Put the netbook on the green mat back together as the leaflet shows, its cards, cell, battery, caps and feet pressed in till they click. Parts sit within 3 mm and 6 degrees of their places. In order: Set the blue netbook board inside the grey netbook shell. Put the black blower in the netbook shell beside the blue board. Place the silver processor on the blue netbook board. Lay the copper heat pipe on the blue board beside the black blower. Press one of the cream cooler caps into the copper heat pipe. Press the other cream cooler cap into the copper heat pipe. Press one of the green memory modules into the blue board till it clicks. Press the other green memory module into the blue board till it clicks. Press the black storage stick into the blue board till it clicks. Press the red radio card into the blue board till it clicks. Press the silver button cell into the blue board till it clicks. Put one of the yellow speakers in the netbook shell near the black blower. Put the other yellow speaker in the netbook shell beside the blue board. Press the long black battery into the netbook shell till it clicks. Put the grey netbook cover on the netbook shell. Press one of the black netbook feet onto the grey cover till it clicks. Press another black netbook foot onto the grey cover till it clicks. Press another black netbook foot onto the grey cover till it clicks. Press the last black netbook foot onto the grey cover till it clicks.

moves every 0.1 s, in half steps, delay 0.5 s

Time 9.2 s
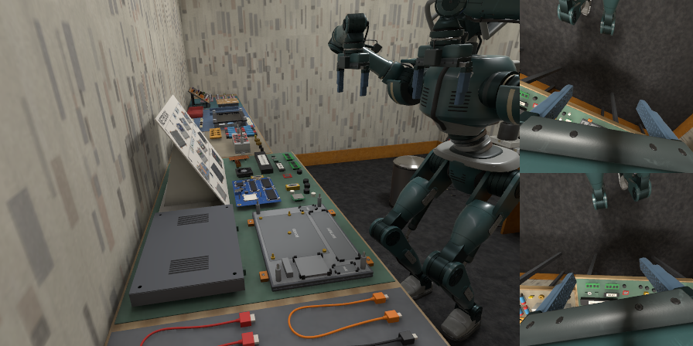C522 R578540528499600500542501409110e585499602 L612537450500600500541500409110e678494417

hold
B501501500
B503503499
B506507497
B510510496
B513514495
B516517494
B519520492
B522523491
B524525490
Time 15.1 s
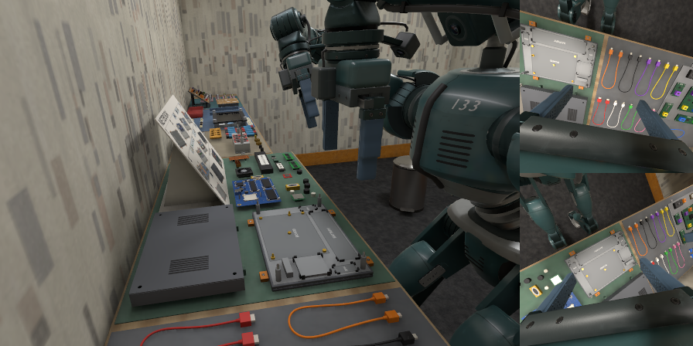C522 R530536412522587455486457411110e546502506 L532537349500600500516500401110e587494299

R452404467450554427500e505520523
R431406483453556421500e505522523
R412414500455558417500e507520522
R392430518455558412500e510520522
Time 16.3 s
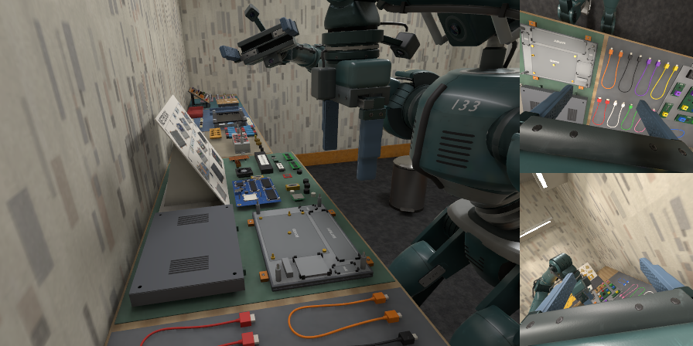C522 R497494401469488406412540524110e550512517 L532537349500600500516500401110e587494299

R435574573463564395500
R431584595463572400500
R447590601466574403500e492524505
R472594597469574408500e489528505
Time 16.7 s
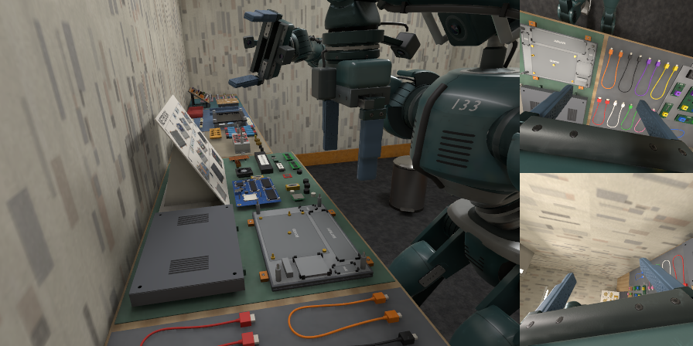C522 R495500398444505417475594522110e550507515 L532537349500600500516500401110e587494299

R493594593473574415500e490528507
R512588588478572422500e494522506
R527578582484568427500e494522506
R539570575490562433500e496518505
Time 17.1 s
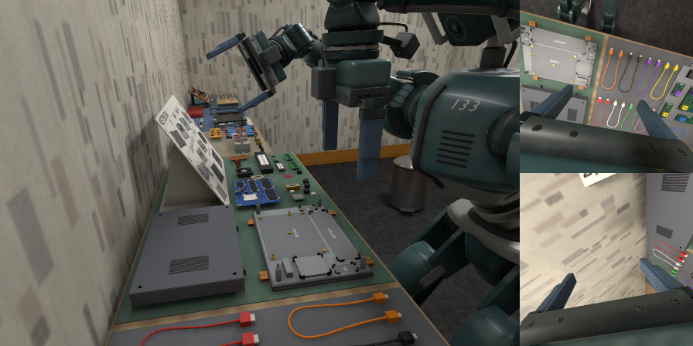C522 R483516413427536442550586489110e549508514 L532537349500600500516500401110e587494299

R548560567493558438500e496518505
R552550562497556444500e496520505
R552538554501550450500e498514504
R551530548504544455500e498514504
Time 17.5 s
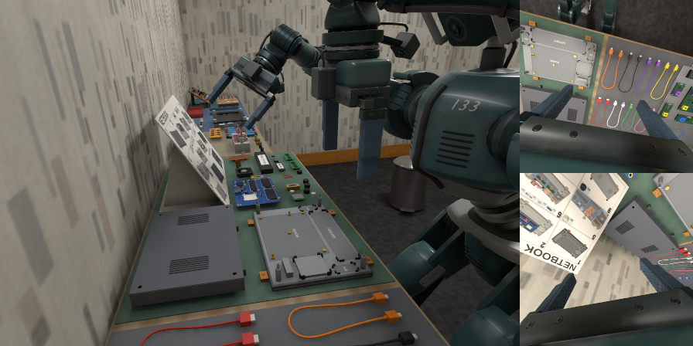C522 R482535431437570468572539443110e547513516 L532537349500600500516500401110e587494299

R549520542505538461500e497512502
R545516535507532467500e498514504
R540510531506526472500
R532508527506522477500
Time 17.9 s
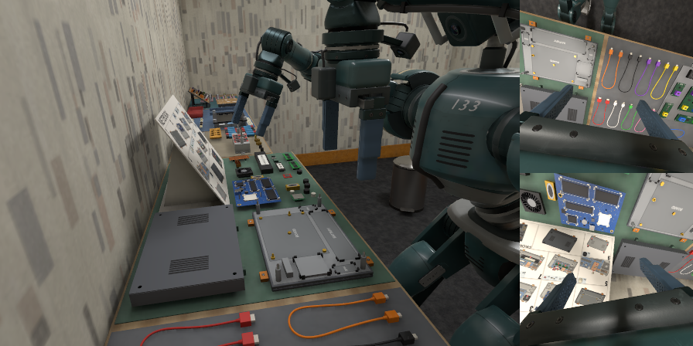C522 R492547445463592485552507415110e547518517 L532537349500600500516500401110e587494299

R526504521505516482500
R519502514505512485500
R510500508503508491500
R504500502
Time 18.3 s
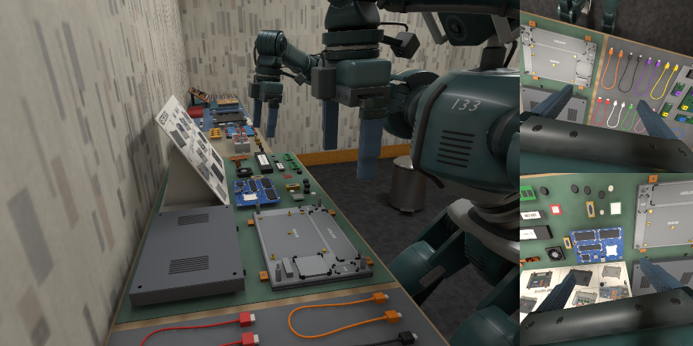C522 R502552453487599495528499404110e546520518 L532537349500600500516500401110e587494299

hold
hold
hold
R482514498500500500460
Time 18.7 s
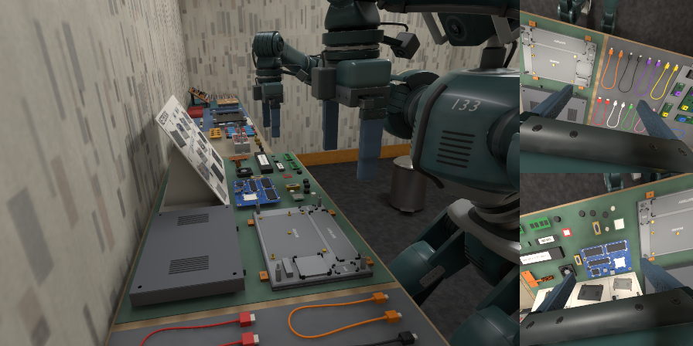C522 R507552458499600499517499401110e547521518 L532537349500600500516500401110e587494299

R462528493500500500460
R441546486500500500460
R424558483498500501460
R416570481499500503460
R418578484499500503460
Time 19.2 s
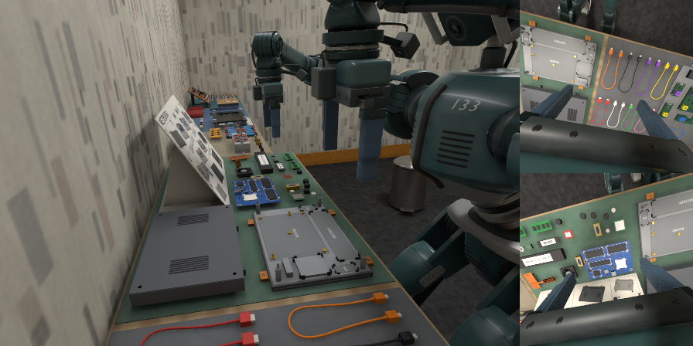C522 R507552458499600499517499401110e547521518 L532537349500600500516500401110e587494299

R434586486499500503460
R452594488499500503465
R474584493
R489566498
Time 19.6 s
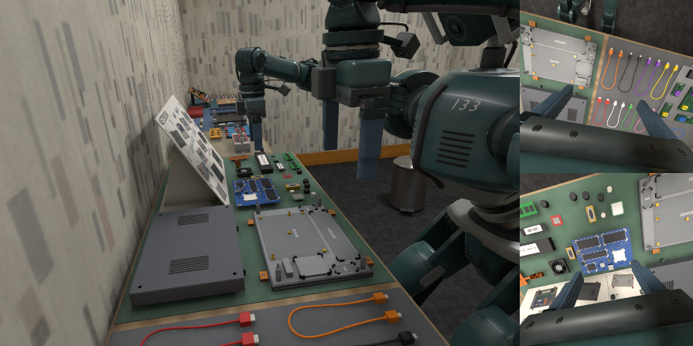C522 R494563455499600499516499401078e541524514 L532537349500600500516500401110e587494299

R497536499
hold
hold
hold
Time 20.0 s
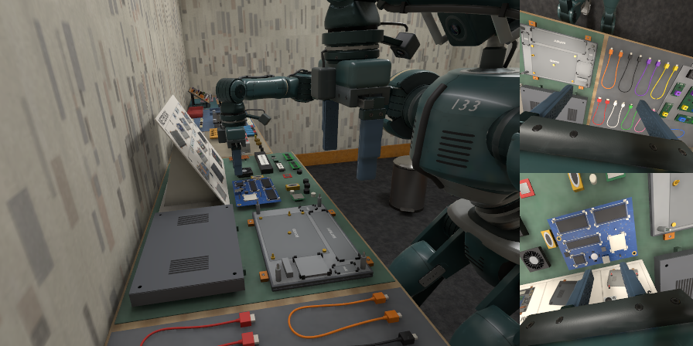C522 R481581452499600499516499401042e535531507 L532537349500600500516500401110e587494299

R501512502
R502524503
R501530502
R500526500
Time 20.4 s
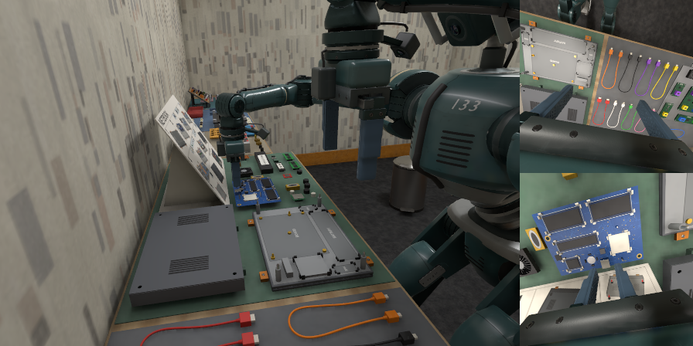C522 R481587452498600499516499401029e535535506 L532537349500600500516500401110e587494299

R500522500
R500516500
Re499496498
hold
hold
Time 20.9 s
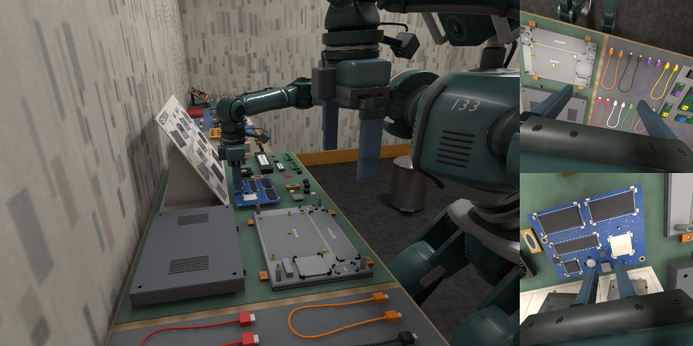C522 R481591452498600499517499401029e535536507 L532537349500600500516500401110e587494299

R500500500
R500500500500500500471
hold
hold
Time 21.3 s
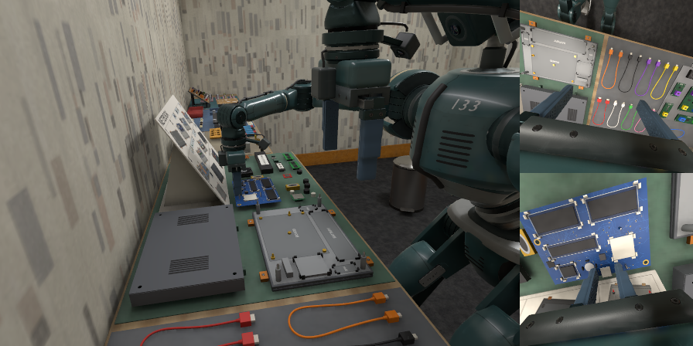C522 R481595452498600499516499401029e535537507 L532537349500600500516500401110e587494299

hold
R500498500 L501500497
R500482500 L503500479
R501462497 L508500457
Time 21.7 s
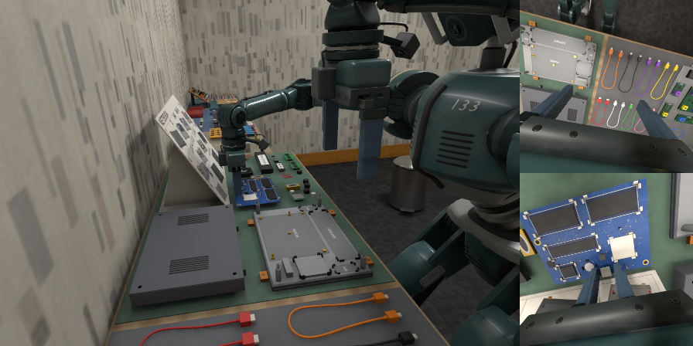C522 R481595452498600499516499401021e535537507 L532537349500600500516500401110e587494299

R503442491 L515500428
R507434478 L518500410e544530457
R517442456 L519500397e549532458
R523458433 L519500397
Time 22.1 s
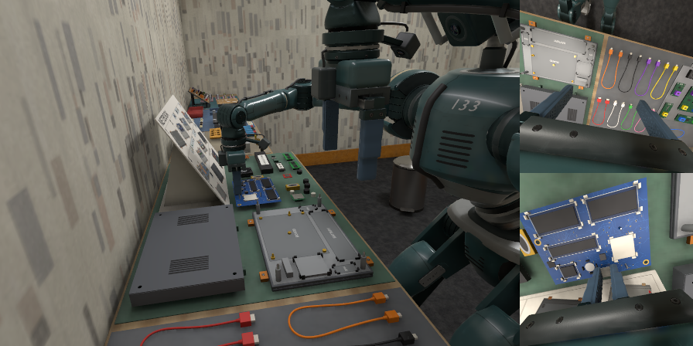C522 R481594452498600499516500401015e535537507 L532537348500600500516500401110e587494299

R529476419 L515500409
R529488417e479484454 L511500433
R529496417 L508500464
R528498415 L503500486
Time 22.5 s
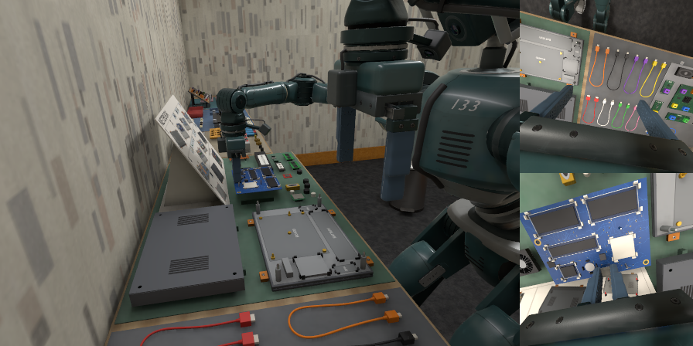C522 R482583449498600499516499401015e534533506 L535537333500600500516500401110e593499292

R530500414
R529500417
R529500417500500500500
R529500417e487492437
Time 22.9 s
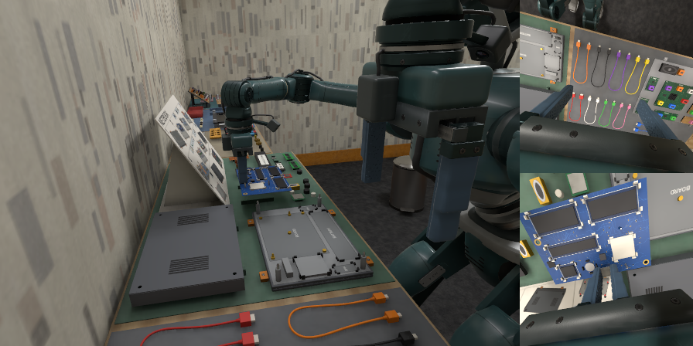C522 R488578433498600499516499401015e530530498 L538537316500600500516500401110e601506285

R530506414e489490428
R529512419
R524528434500500500500
R515540454
